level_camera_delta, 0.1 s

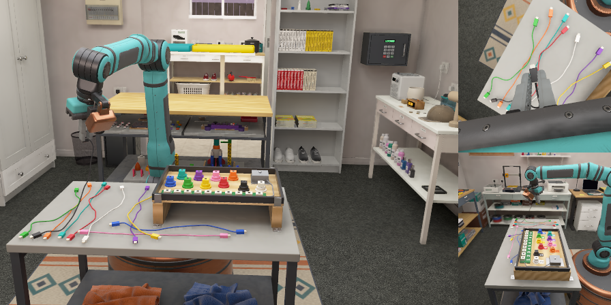R -420 339 1266, -22 95 23, 73 0 69, 11. Camera 568, 1 29 96, 100 -2 0

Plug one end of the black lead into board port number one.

R537451443488489487489
